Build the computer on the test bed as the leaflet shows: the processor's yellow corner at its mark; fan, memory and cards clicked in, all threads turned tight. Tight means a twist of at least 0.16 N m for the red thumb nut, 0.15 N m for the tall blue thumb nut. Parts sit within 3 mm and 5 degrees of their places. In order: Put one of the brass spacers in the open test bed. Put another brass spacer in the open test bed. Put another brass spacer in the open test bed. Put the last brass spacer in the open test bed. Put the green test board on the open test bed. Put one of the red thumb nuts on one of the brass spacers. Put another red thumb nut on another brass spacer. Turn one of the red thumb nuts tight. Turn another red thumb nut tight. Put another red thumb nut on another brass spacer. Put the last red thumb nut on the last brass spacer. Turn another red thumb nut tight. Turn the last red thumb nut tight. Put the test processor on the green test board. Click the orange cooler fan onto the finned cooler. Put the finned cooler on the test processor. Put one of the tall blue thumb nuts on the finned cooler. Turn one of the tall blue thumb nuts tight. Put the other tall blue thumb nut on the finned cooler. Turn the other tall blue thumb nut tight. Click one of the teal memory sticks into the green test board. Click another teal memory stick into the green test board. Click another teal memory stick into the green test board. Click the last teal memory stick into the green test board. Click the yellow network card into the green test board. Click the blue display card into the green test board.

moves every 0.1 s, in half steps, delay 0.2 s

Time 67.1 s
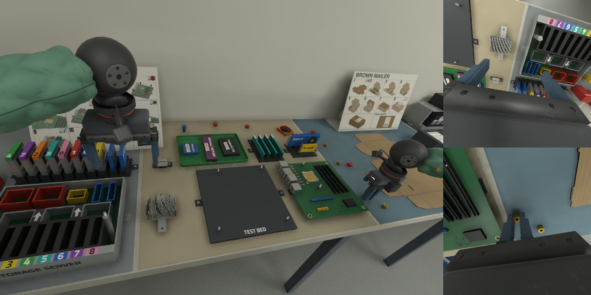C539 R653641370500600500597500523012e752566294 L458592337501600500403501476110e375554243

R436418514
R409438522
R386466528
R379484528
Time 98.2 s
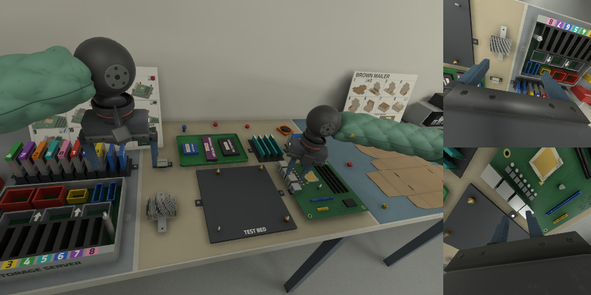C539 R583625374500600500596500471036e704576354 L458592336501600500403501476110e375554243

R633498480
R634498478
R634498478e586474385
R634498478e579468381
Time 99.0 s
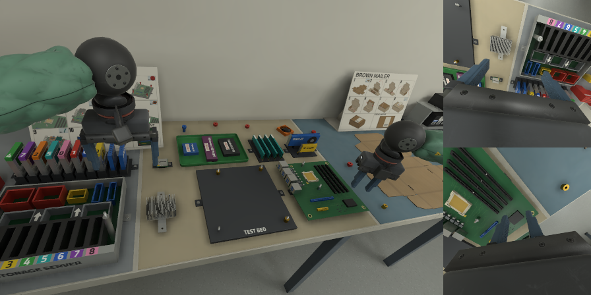C539 R639625367499600500596500471036e746566306 L458592336501600500403501476110e375554243

R611522482
R579536488
R542540493
R517534498
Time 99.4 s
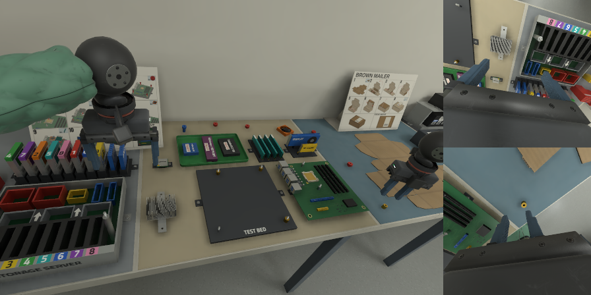C539 R664629363499600500596501471036e756560280 L458591336501600500403501476110e375554243

R504520497
hold
hold
hold
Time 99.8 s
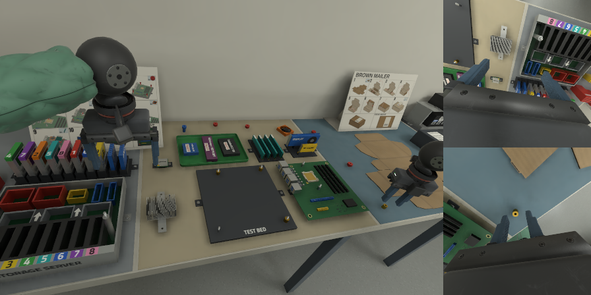C539 R668636363500600499596500471036e757559276 L458592337501600500403501476110e375554243

hold
hold
hold
R496496500
hold
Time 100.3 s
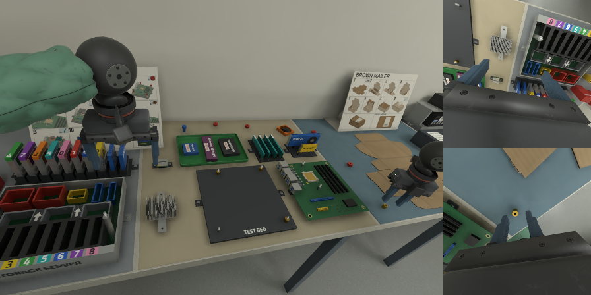C539 R668636363500600500596500471036e757559276 L458591336501600500403501476110e375554243

hold
hold
R496510500
R491522500
R492528498
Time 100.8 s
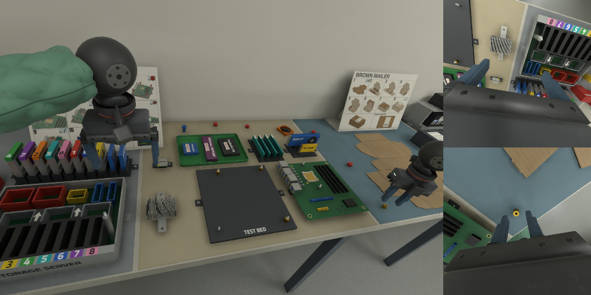C539 R667635363500600500596500471036e757560277 L458591336501600500403501476110e375554243

R495528497
R499520497
R499512497
hold
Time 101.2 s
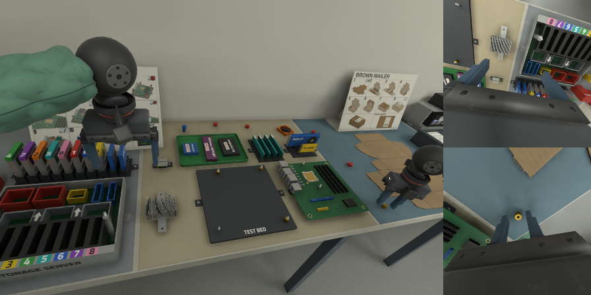C539 R666641363500600500596500471036e757561279 L458592337501600500403501476110e375554243

hold
R499496497500500500474
hold
hold
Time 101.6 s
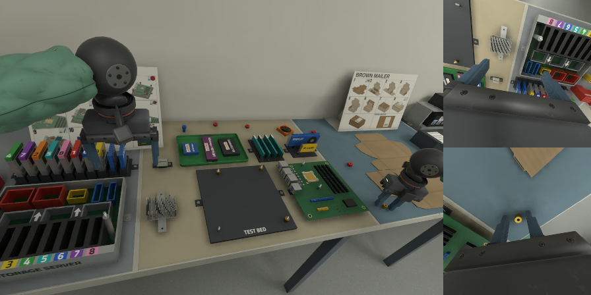C539 R666643363500600500596500471036e757561279 L458591336501600500403501476110e375554243

hold
hold
hold
hold
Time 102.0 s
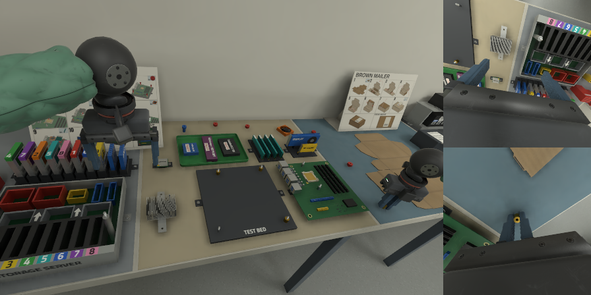C539 R666643363500600500596500471012e757561279 L458591336501600500403501476110e375554243

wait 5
R499478497
R493456496
R471432491
R444424486
R410440477
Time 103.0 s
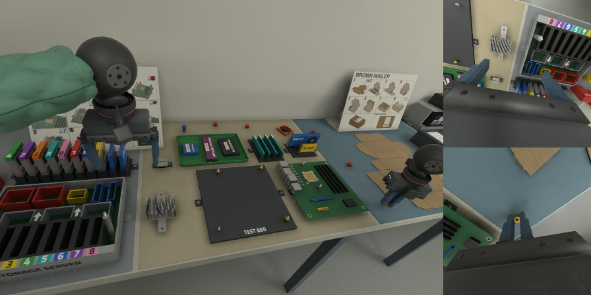C539 R665638363500600500596500471012e757560279 L458591336501600500403501476110e375554243

R383464472
R373484471e460528614
R368494471
R369496469
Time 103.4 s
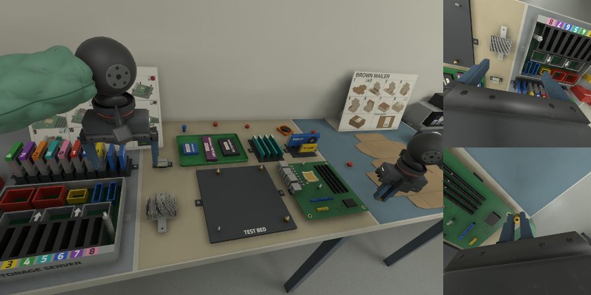C539 R646627358500600500596500471012e754563289 L458591336501600500403501476110e375554243

R371498465
R370496467e415532634
R371498470
R371498470
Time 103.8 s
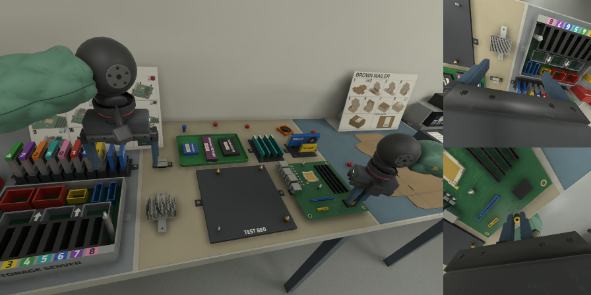C539 R619627351500600500596500471012e742570314 L458592337501600500403501476110e375554243

R371498470
R371496470e378528619
R370496467e363524613
R372496468e360524602
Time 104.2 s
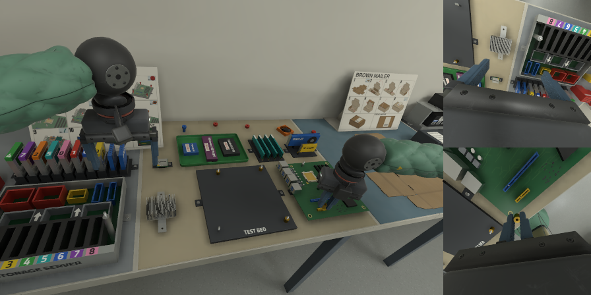C539 R592627345500600500596500471012e721576340 L458592336501600500403501476110e375554243

R374498469e357524589
R373498471
R372498468
R372498468
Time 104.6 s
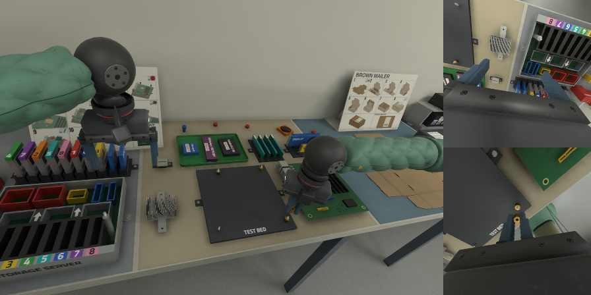C539 R565627339500600500596500471012e691581361 L458592336501600500403501476110e375554243

R372498468
R375498470
R379500472
R393506475
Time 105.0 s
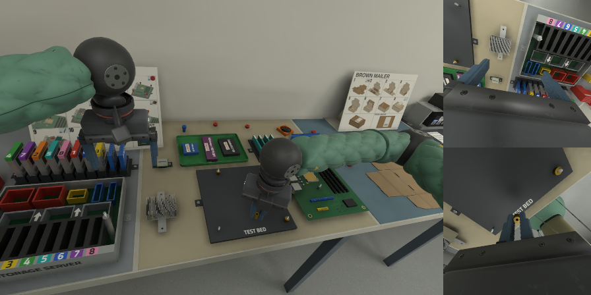C539 R538627332500600499596499471012e659584374 L458592336501600500403501476110e375554243

R420514480
R456520488
R483520493
hold
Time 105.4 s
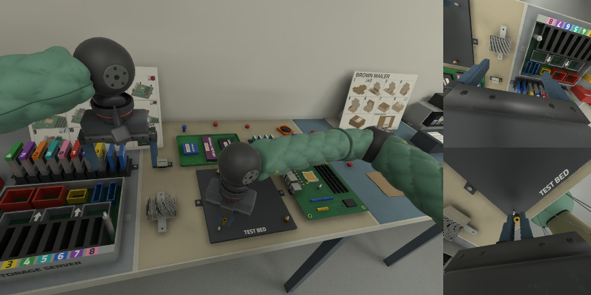C539 R518630328500600500596499471012e634587377 L458592336501600500403501476110e375554243

R503502499
hold
R501498498
hold
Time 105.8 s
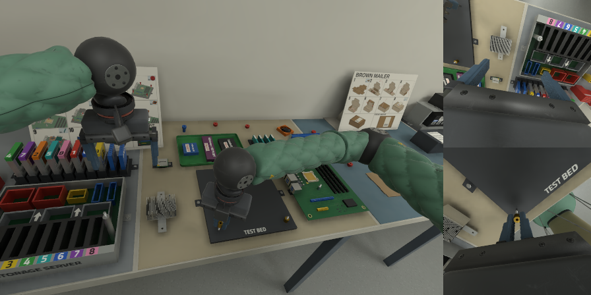C539 R517632327500600500596500471012e631589377 L458592336501600500403501476110e375553243

hold
R504496500
hold
R504498500
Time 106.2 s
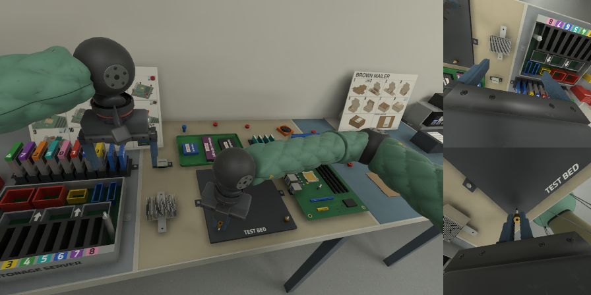C539 R516632327500600500596500471012e631589377 L458592336501600500403501476110e375554243

hold
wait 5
R501500498
R499504497
R499506497
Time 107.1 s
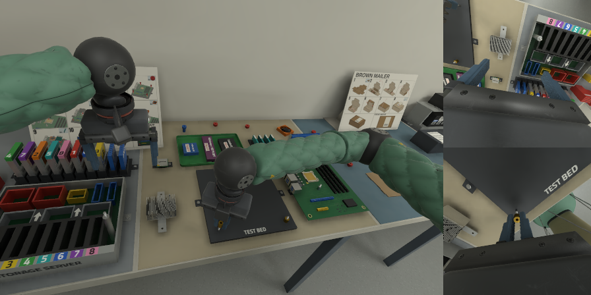C539 R517632328500600500596500471012e632589377 L458592336501600500403501476110e375554243

R501506498
R503506499
R503506499
R503508499
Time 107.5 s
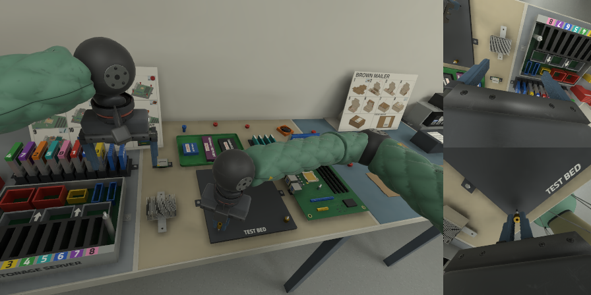C539 R516634327500600500596500471012e631590377 L458592336501600500403501476110e375554243

R501512498
R501516498
R501516498
R502516496
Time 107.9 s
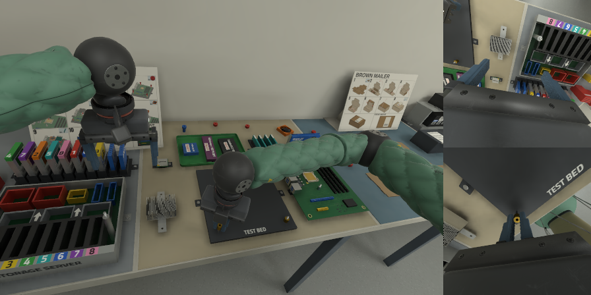C539 R516636328500600500596500471012e632591376 L458592336501600500403501476110e375554243

R504516497
R504518497
R501510498
R501500498
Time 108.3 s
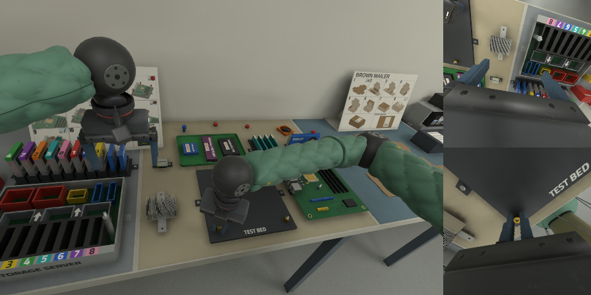C539 R516639328500600500596500471013e632593376 L458592336501600500403501476110e375554243

hold
hold
R503498499500500500511
hold
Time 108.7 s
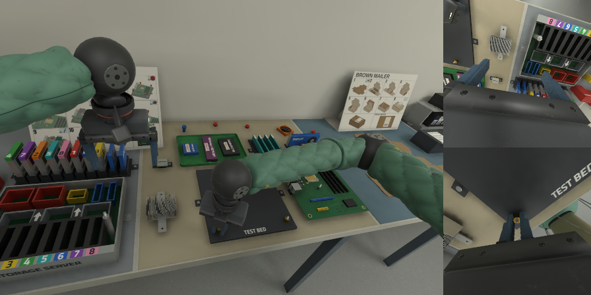C539 R516640328500600500596500471012e632594376 L458592336501600500403501476110e375554243

hold
hold
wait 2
R502486496
R503468499
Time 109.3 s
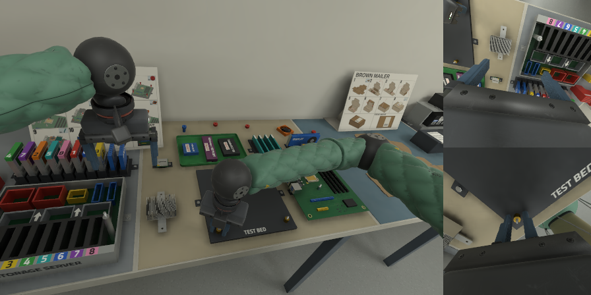C539 R516641328500600499596500471023e632594376 L458592336501600500403501476110e375554243

R516452508500496500500
R539440525500492500500
R564442545500486500500
R584454563500482500500
